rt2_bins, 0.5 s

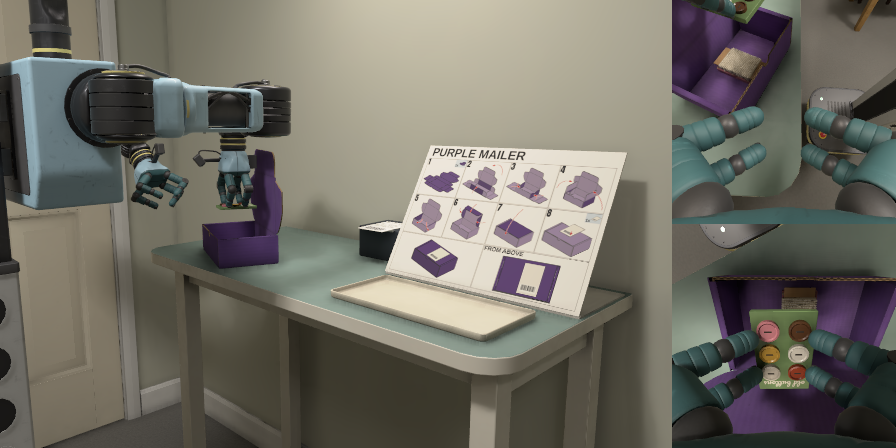R 455 78 920, -2 -1 -100, 35 94 -1, 37, tips 19 -27 111, 19 27 111, -19 27 111, -19 -27 111. L 372 241 921, 5 -74 -67, -100 -6 0, 30, tips 19 23 109, 19 -23 109, -19 -23 109, -19 23 109. Base. Camera -304 -1105 1126, 66 73 -17, 74 -67 0

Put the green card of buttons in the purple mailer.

0 131 132 127 128 128 128 204 128 128 128 128 128 128 128 128 128 128 128 128 128 128 128 128 128 128 186 128 128 128 128 128 128 128 128 128 128 128 128 128 128 128
